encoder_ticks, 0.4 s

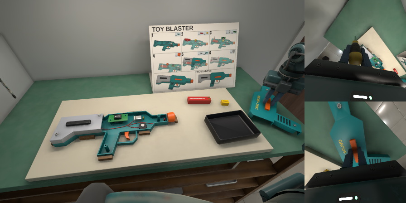R joints 83 88 -91 76 -89 83 -140, 366 -623 51, 0 -1 -100, -79 -61 1, 15. L joints 114 28 -97 47 103 -107 40, 586 277 300, 0 0 -100, 35 -94 0, 29. Torso joints 346. Base. Head -19 43. Camera 108 -27 460, 69 -24 -68, -33 -95 0
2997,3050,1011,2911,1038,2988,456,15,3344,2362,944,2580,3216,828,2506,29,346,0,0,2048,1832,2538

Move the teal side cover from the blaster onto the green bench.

2976,3045,1000,2907,1046,2955,456,0,3344,2363,944,2580,3216,828,2506,0,347,0,0,2048,1832,2538
